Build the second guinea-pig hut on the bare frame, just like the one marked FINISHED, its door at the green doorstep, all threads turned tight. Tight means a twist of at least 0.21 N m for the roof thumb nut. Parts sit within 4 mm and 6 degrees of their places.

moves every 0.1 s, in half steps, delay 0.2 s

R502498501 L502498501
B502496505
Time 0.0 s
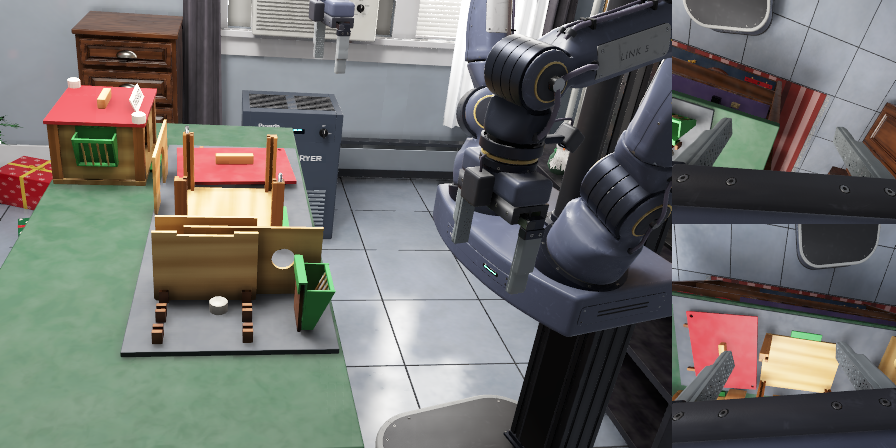C527 R503584588500600500537500407110e579520607 L554599420500600500537500407110e622522454

B507484517
B513470533
B519458547
B522452554
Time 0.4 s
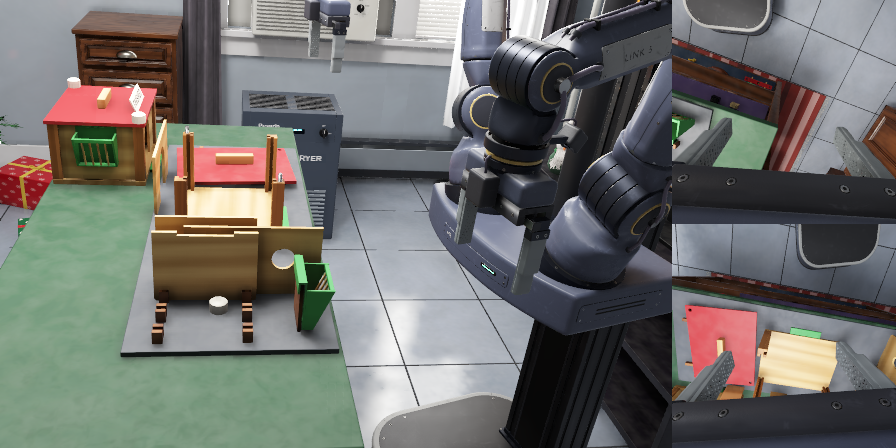C527 R499584586500600500541500409110e575520608 L555599420500600500541500409110e622522456

B524450558
B522454554
B517463543
B510475528
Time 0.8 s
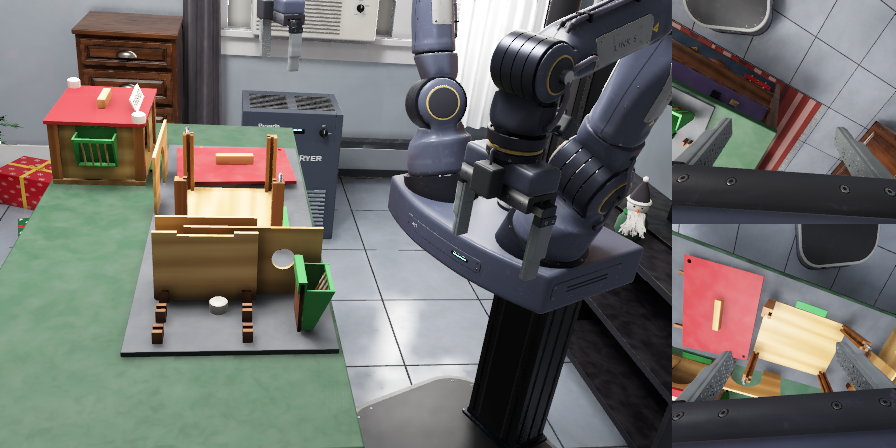C527 R475584582500600500555500416110e549520615 L557599428500600500555500416110e618522472

B504490512
hold
hold
hold
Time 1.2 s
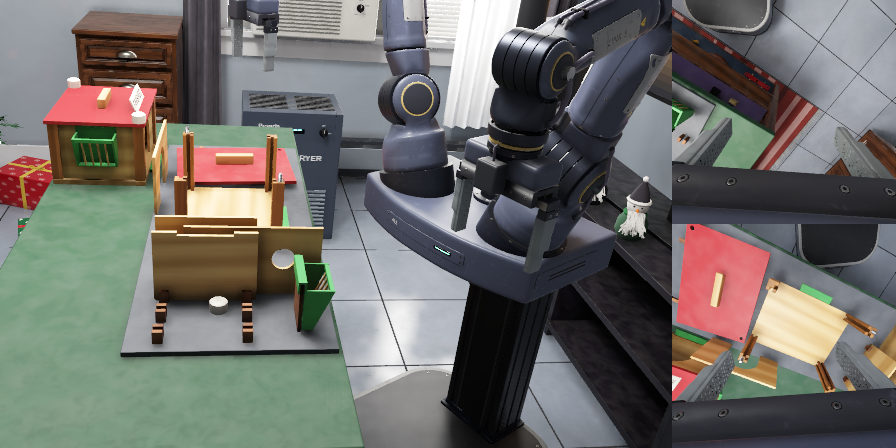C527 R466584578500600500560500420110e534520617 L558599430500600500560500420110e616522480

hold
hold
hold
R503500497500500500460
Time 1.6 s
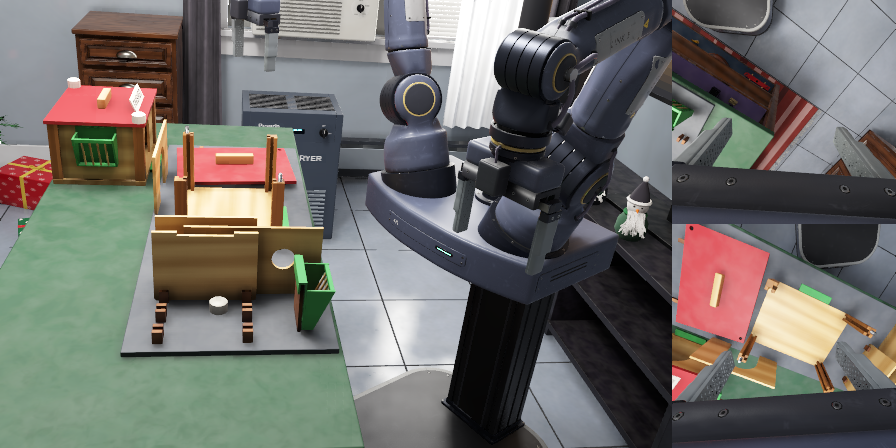C527 R466584578500600500560500420110e534520616 L558599430500600500560500420110e616522480

R507506481500504500460
R511516461500506500460
R515524437500510500500
R517530421500514500460
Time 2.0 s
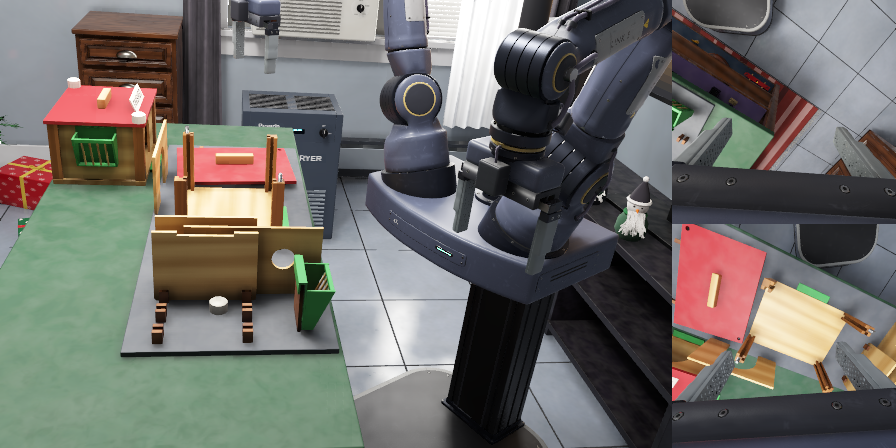C527 R467585575500600500559500419110e533520616 L559599430500600500560500420110e616522480

R520534413499516502460
R522536410499514502460
R522534408498514499462
R522534408498516499500
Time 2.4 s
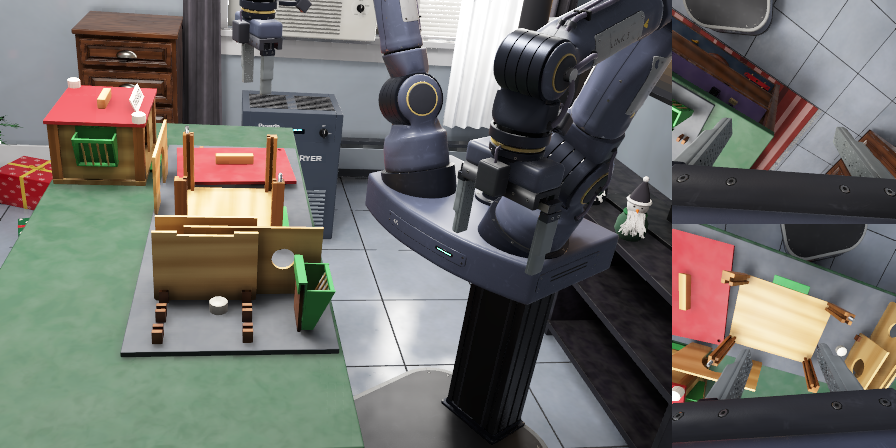C527 R470592558500600501550501413070e526521614 L558599430500600500560500420110e616522480

R522534410497516501500
R521534412499516502500
R521534412500516500500
R522536408498516499500
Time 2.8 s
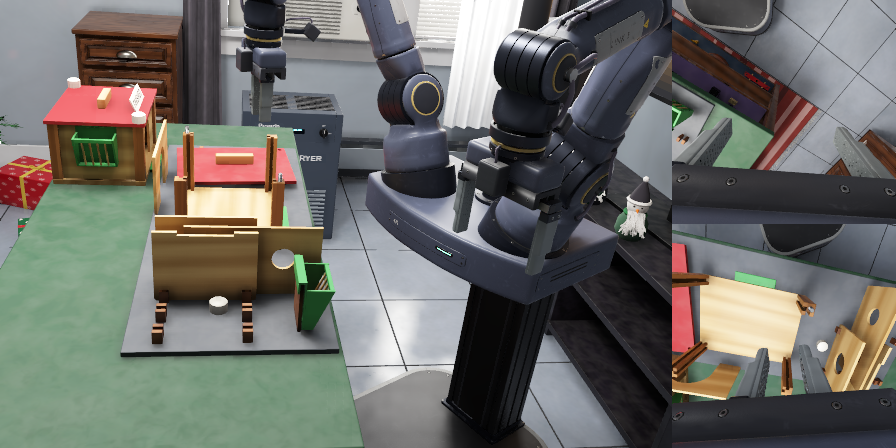C527 R474600538500600500540500408032e514524606 L559599430500600500560500420110e616522480

R520536409497514501500
R520534409497514501500
R522534410500516500500
R522534410500516500500
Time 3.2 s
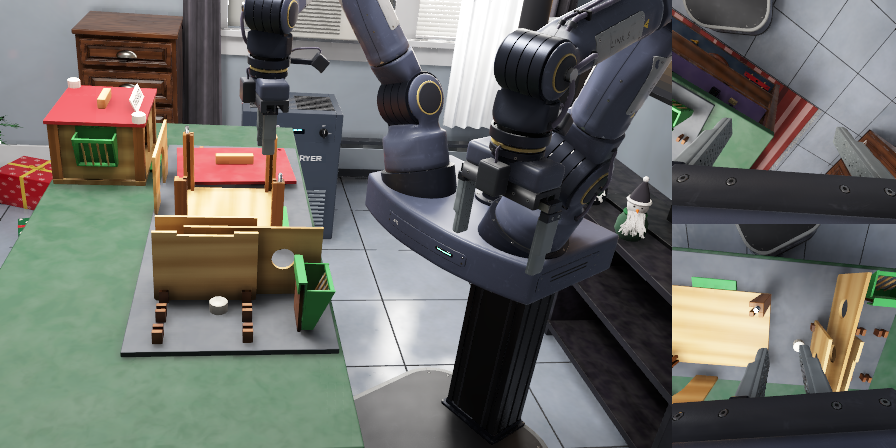C527 R479608518500600500529500404032e504528592 L559599430500600500560500420110e616522480

R520534413497514501500
R517532421497514501500e482532429
R514522441498510499500
R510514463500506500500
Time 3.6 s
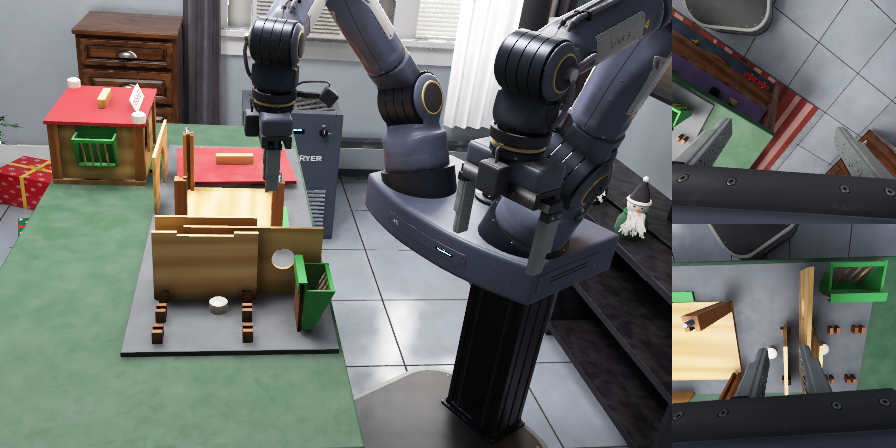C527 R483615499500600500518500402032e499534575 L559599430500600500560500420110e616522480

R506506483
hold
R499498502
hold
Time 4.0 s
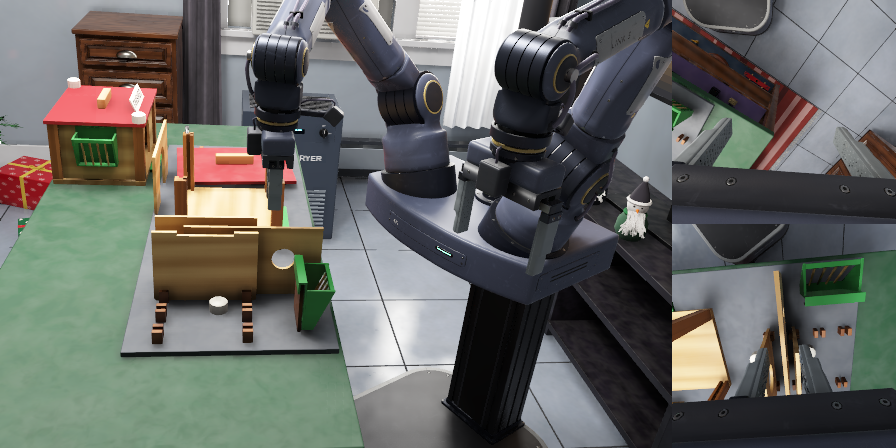C527 R485618492500600501514501401032e497538566 L559599430500600500560500420110e616522480

R501502503
R501518503
R500536504
R500552504498500499500
R500562504
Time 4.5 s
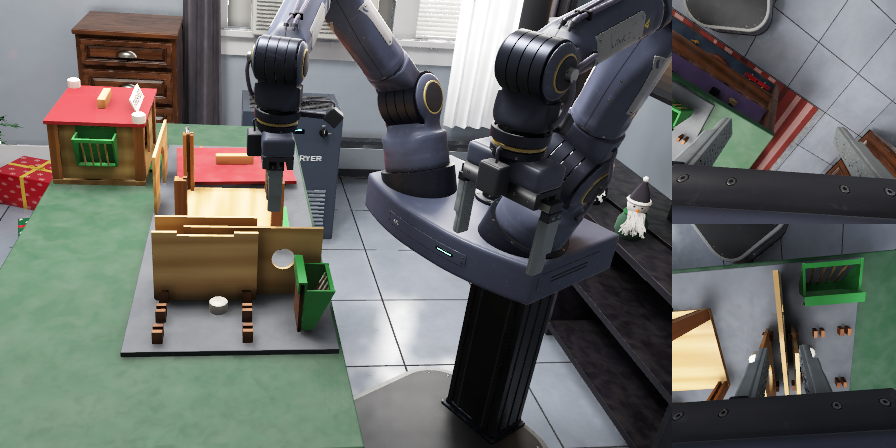C527 R484620492500600500514500401032e497538566 L559599430500600500560500420110e616522480

R500560504
R500554504500502500468
R501540503
R501526503
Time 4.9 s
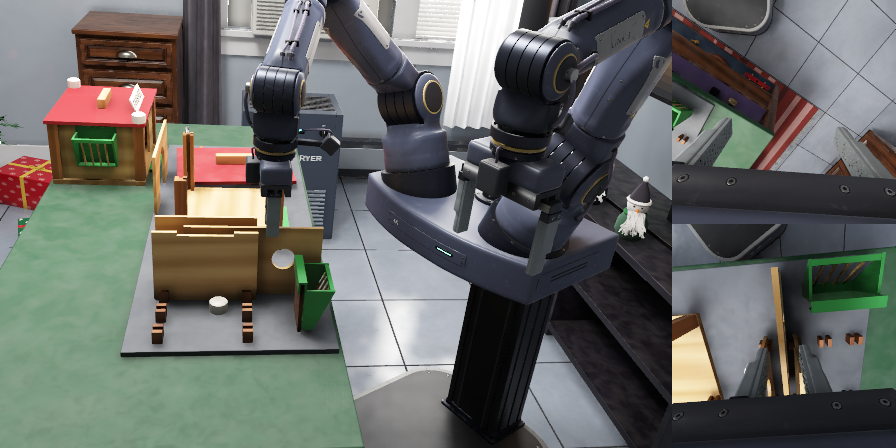C527 R484632492500600500514500401032e494541563 L559599430500600500560500420110e616522480

R501512503
hold
hold
hold
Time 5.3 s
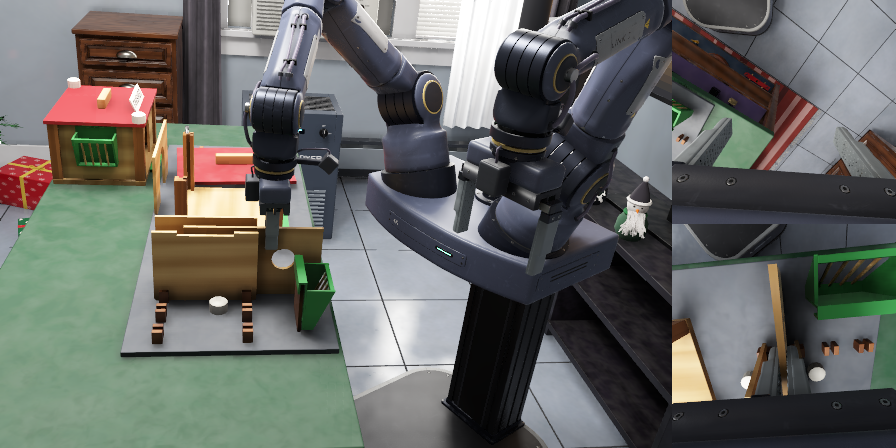C527 R484639492500600500513500401006e493543561 L559599430500600500560500420110e616522480

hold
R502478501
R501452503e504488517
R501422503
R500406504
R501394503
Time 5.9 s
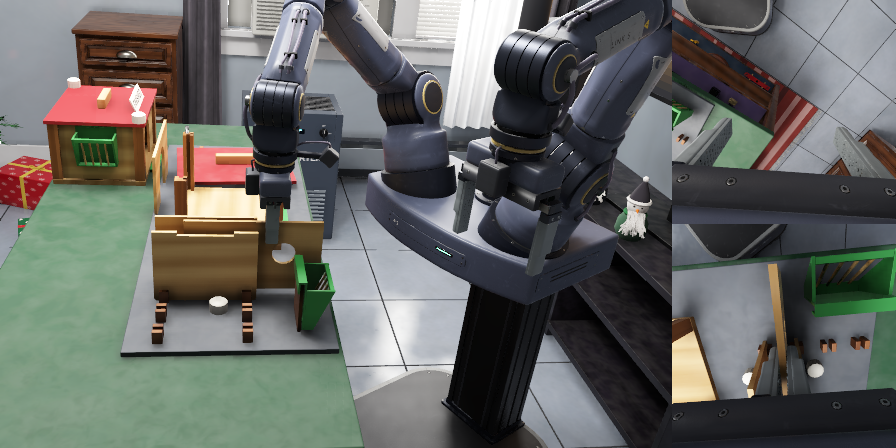C527 R484634492500600500513500401006e494542563 L559599430500600500560500420110e616522480

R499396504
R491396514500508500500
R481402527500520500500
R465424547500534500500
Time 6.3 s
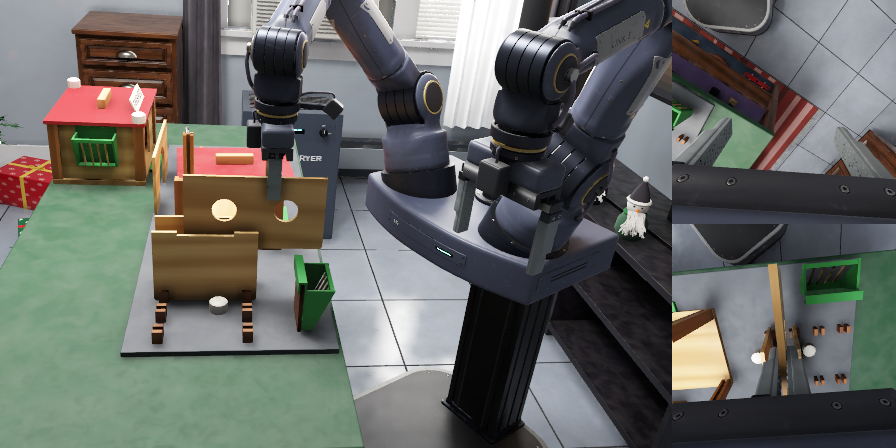C527 R484613493500600500513500401006e498536568 L559599430500600500560500420110e616522480

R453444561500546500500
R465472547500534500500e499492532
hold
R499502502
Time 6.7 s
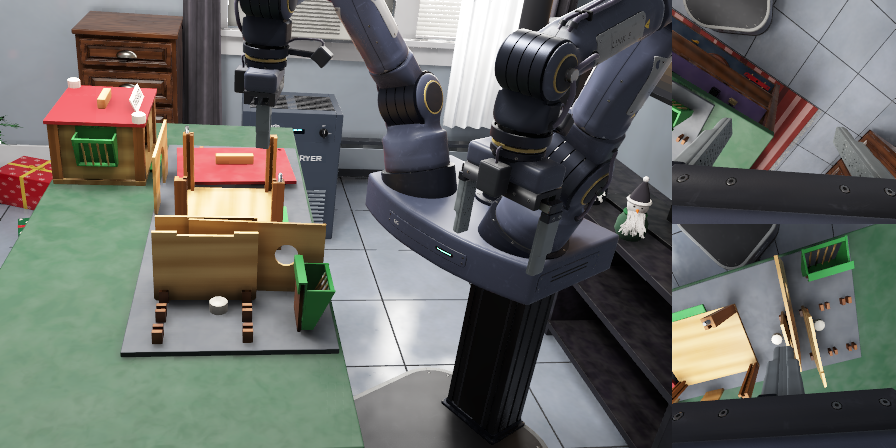C527 R477596501500600499490499401000e502531576 L559599430500600500560500420110e616522480

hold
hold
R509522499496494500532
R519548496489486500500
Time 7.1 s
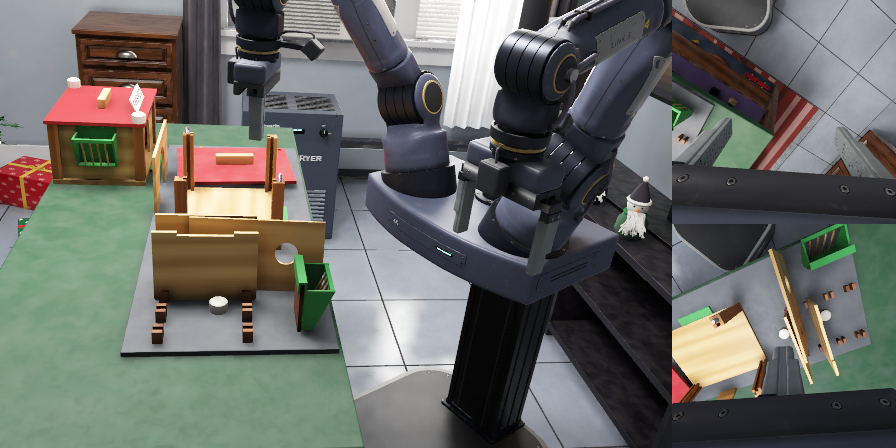C527 R476596503500600500485500401000e501531578 L559599430500600500560500420110e616522480

R526572493485478501500
R531586491483474500500
R529590492485476501500
R522580493489482500500
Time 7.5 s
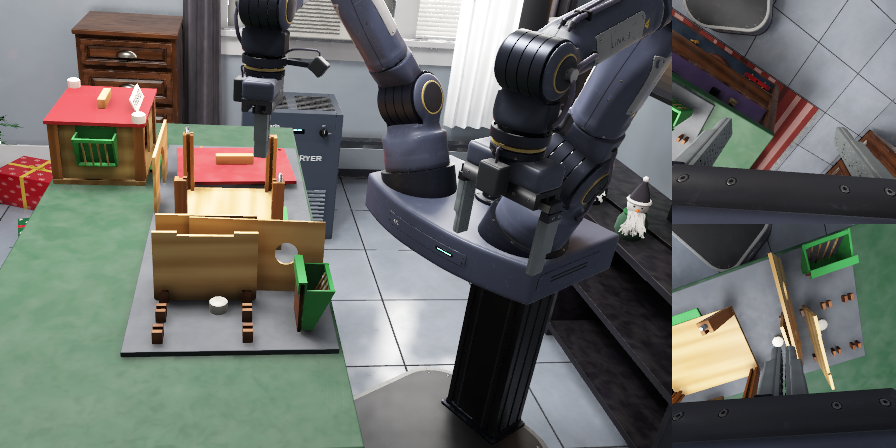C527 R479605502500600493494493400010e501531580 L559599430500600500560500420110e616522480

R511564498494490500500
R506546500496496500500
R502522501
R501506503
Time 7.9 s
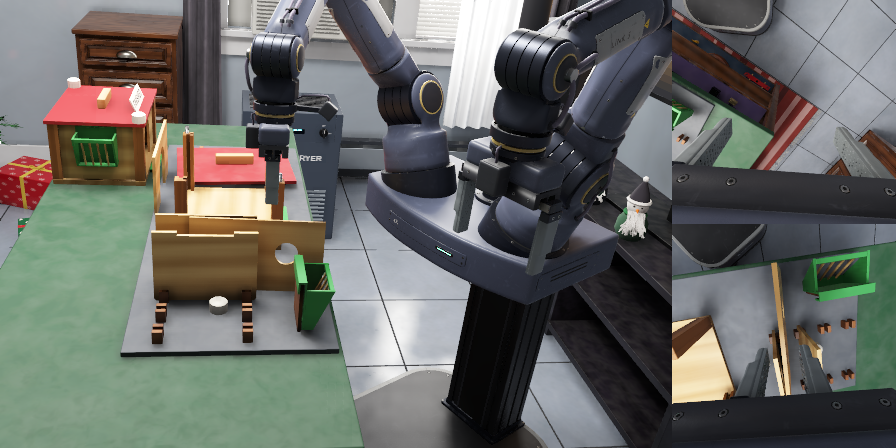C527 R483622500502599485507485401032e497533579 L559599430500600500560500420110e616522480

R499498502500500500500
hold
R501500503
R502518501
R501536496
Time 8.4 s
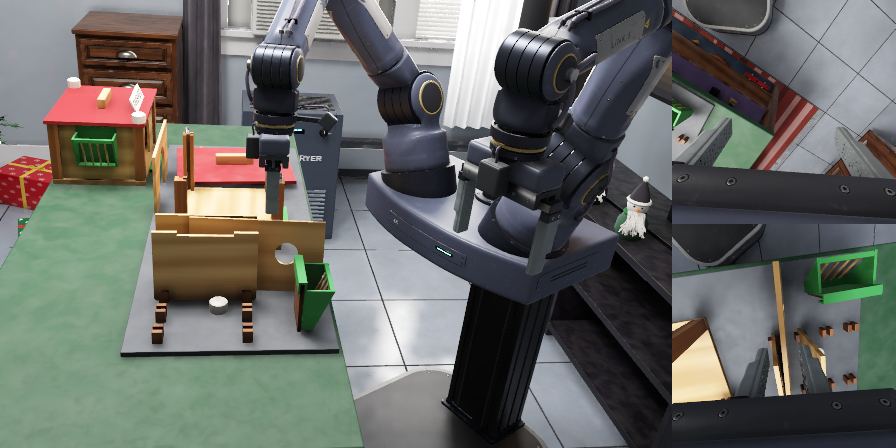C527 R483625500502599485508484402032e497534579 L559599430500600500560500420110e616522480

R500548494e480522480
R500550494500500500468e479524477
R501542496e486518480
R503528497e493512485
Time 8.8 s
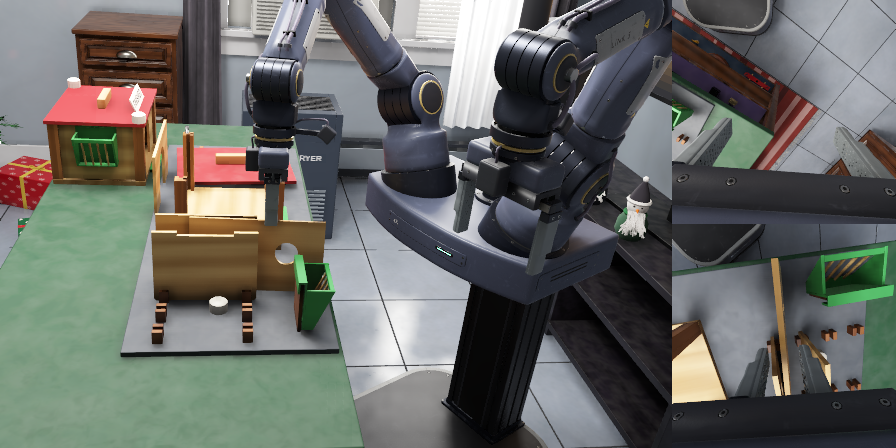C527 R483632499502599485508485402032e495536576 L559599430500600500560500420110e616522480

R503512499e495506492
Re497502497
hold
hold
